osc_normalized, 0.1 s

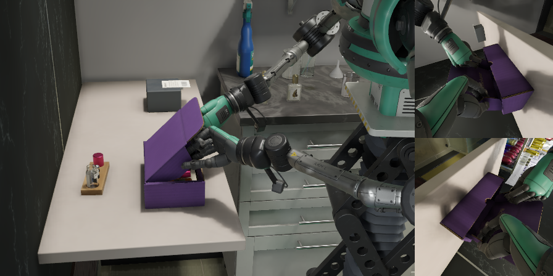R 467 -96 101, 90 -25 -36, 19 96 -19, 0, tips 15 37 124, 23 52 124, 7 51 123, -11 43 56, -22 42 51. L 437 81 105, 91 15 -38, -22 97 -13, 0, tips 15 -43 124, 23 -57 124, 5 -56 126, -10 -43 56, -22 -42 51. Base. Camera 347 1094 660, 4 -90 -44, -100 -5 2

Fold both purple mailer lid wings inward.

[0.000, 0.000, 0.000, 0.000, 0.000, 0.000, 1.00, 0.000, 0.000, 0.000, 0.000, 0.000, 0.000, 0.000, 0.000, 0.000, 0.000, 0.000, 0.000, 0.000, 0.000, 0.000, 0.000, 0.000, 0.000, 0.000, 0.000, 0.000, 0.99, 0.000, 0.000, 0.000, 0.000, 0.000, 0.000, 0.000, 0.000, 0.000, 0.000, 0.000, 0.000, 0.000, 0.000, 0.000, 0.000, 0.000, 0.000]
